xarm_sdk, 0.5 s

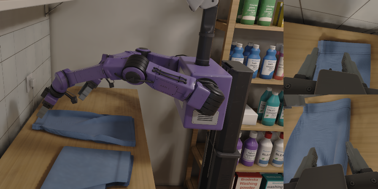R 603 -93 1000, 56 21 -80, 23 -97 -9, 64. L 751 48 964, 53 -20 -82, -6 -98 20, 54. Base. Camera 362 1209 1492, -4 -94 -34, -100 2 8
right.set_servo_cartesian([603.0, -92.6, 999.6, -173.7, -36.4, 9.7])
right.set_gripper_position(582)
left.set_servo_cartesian([751.2, 47.7, 964.1, 166.4, -32.3, 3.8])
left.set_gripper_position(484)
base.move(0.0, 0.0, 0.0)

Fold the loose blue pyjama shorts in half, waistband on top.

right.set_servo_cartesian([690.2, -117.0, 979.3, -173.8, -35.9, 9.8])
left.set_servo_cartesian([752.3, 47.7, 956.1, 170.4, -33.8, 0.3])
